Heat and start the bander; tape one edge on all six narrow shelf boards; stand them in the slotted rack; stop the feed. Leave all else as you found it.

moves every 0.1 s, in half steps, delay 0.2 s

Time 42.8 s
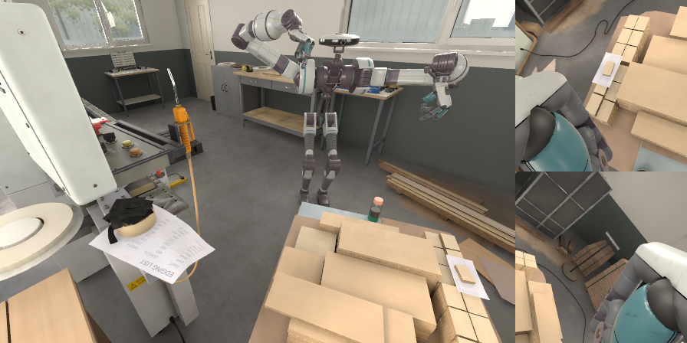C532 R553542559485592464548475416000t530554600i526560654m508555593e473513686 L704602534469591528459461582000t530445600i526441653m509445593e785572622

R479556501507514488500 L505552491495498503500
R468582502513522481500 L509572488495498503500
R462596502516526477500 L508574486493498502500
R456604501517526476500 L508576486493496502500
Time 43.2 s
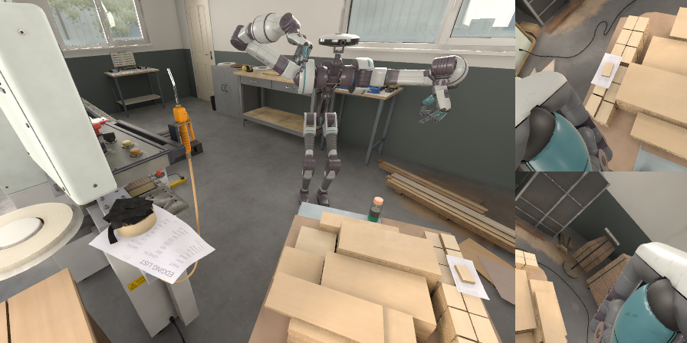C532 R550549559489594468541475412000t530554600i526560654m508555593e470518687 L704608532468591527459462583000t530445600i526441653m509445593e786575624

R456606501514526477500 L506574487493496502500
R456606503516528477500 L507574488493498502500e508514517
R460606504516528477500 L508574486493498504500
R458604503517528476500 L508574486493496504500
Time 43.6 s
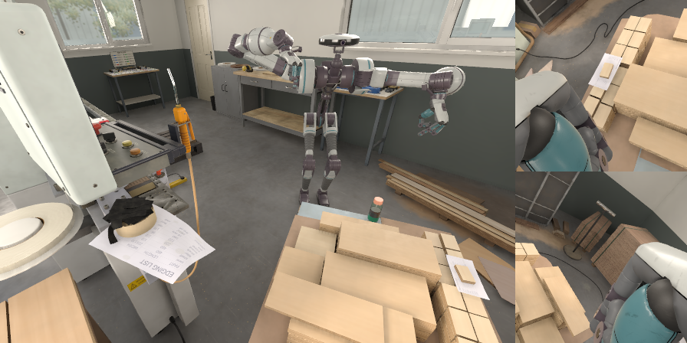C532 R542571560501598481520481404000t530554600i526560654m508555593e463532687 L705624529466592522458464584000t530445600i526441653m509445593e788580627

R458604503516526477500 L507574488493496502500
R460600502514524479500 L507570488493498502500
R464592503513524481500e481594503 L506562487493498502500
R468592502513524481500e494532513 L507562488493498502500
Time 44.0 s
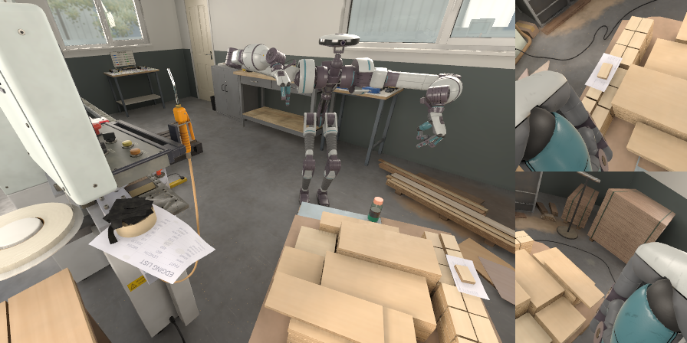C532 R534593561516598491498491400000t530554600i526560654m508555593e457554687 L707639526464592517457467584000t530445600i526441653m509445593e789584629

R470600504513526481500e502484523 L507568488493498502500
R472610505513528481500e505480514 L511576489493496504500
R479616503512530478500 L507576488493496504500
R485618500510530480500 L506574485493496502500
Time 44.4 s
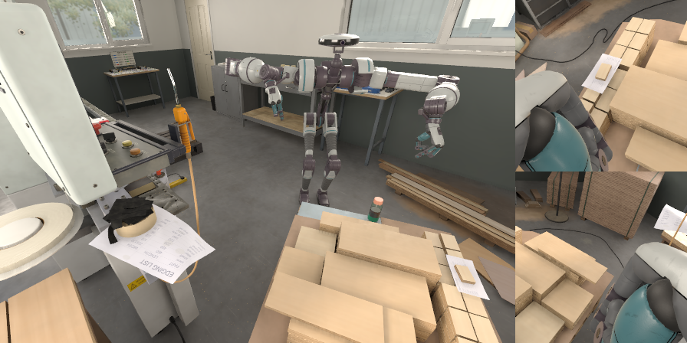C532 R528613562530595496480502402000t530554600i526560654m508555593e456557690 L708653523462592513457470585000t530445600i526441653m509445593e789588630

R494616500507530481500 L506574485493498502500e497516497
R506616500505530483500 L507576488493498502500
R517614498502528484500 L507574488493498504500
R528612497499528487500 L508574486493496504500
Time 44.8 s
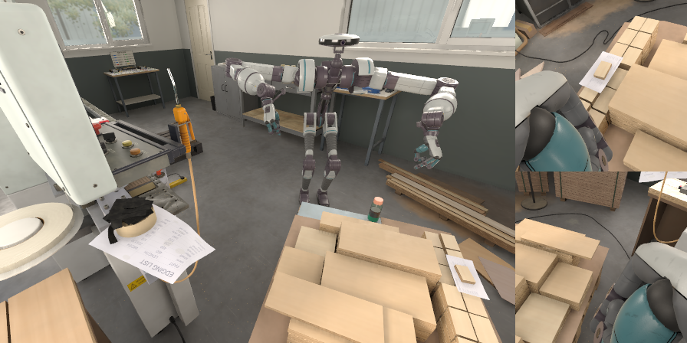C532 R526637562543590495461513409000t530554600i526560654m508555593e455564687 L709669520460591508456473586000t530445600i526441653m509445593e788592630

R536610497499528489500 L508574486493496504500
R547606496496528493500 L508576486493498502500
R555604496493526494500 L506576487493498502500e490524489
R564598494493526496500 L506574485491496502500e489522487
